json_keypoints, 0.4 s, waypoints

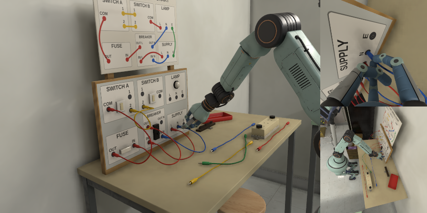R 597 -113 73, 73 15 -67, -68 20 -70, 13, tips 0 28 100, 8 2 142, -7 3 142. Base. Camera -84 804 425, 65 -73 -21, -75 -66 -6
{"arm": {"points": [509.2, -132.0, 152.9, 607.8, -116.8, 84.3, 585.5, -110.2, 61.4], "thumb": [0.0, 28.0, 99.7], "index": [7.5, 1.8, 142.2], "middle": [-6.6, 2.7, 142.2]}, "base": [0.0, 0.0, 0.000]}

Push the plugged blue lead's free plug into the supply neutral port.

{"arm": {"points": [522.8, -132.5, 154.3, 617.5, -116.1, 81.7, 603.1, -111.9, 67.0], "thumb": [0.0, 28.1, 99.6], "index": [-6.5, -1.0, 134.4], "middle": [6.8, -1.6, 134.3]}, "base": [0.2, 0.0, 0.000]}
